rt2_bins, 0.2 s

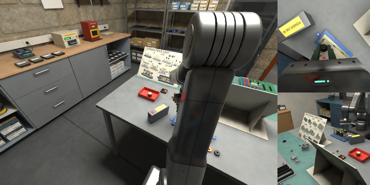R 465 102 105, 0 0 -100, 72 -69 0, 25. Base. Camera -95 47 625, 67 42 -61, 53 -85 0

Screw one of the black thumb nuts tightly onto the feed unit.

0 128 128 128 128 128 104 163 128 128 128
